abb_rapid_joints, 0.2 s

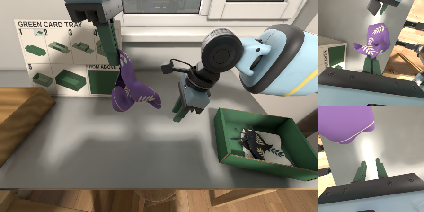R joints 132 33 -84 107 101 -79 -16, 494 -58 853, 0 31 -95, 100 1 1, 28. L joints 152 23 -79 87 115 -111 -19, 493 94 1035, -2 0 -100, -100 0 2, 2. Torso joints 246. Base. Head 0 46. Camera 243 0 1147, 70 0 -72, 0 -100 0
T_ROB_R: MoveAbsJ [131.6,33.0,-84.2,107.4,101.0,-79.4,-15.6], vmax, fine, tool0;
T_ROB_R: g_MoveTo 27.7;
T_ROB_L: MoveAbsJ [151.8,22.7,-79.0,86.9,114.5,-110.9,-18.7], vmax, fine, tool0;
T_ROB_L: g_MoveTo 1.8;
Set_torso [246.3];
Set_base [0.0,0.0,0.0];
Set_head [-0.1,45.8];

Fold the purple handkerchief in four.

T_ROB_R: MoveAbsJ [130.2,35.0,-83.5,107.4,102.0,-75.3,-17.9], vmax, fine, tool0;
T_ROB_R: g_MoveTo 30.7;
T_ROB_L: MoveAbsJ [151.4,24.0,-78.9,88.0,114.3,-110.9,-19.0], vmax, fine, tool0;
T_ROB_L: g_MoveTo 0.0;
Set_base [0.0,-0.1,0.0];
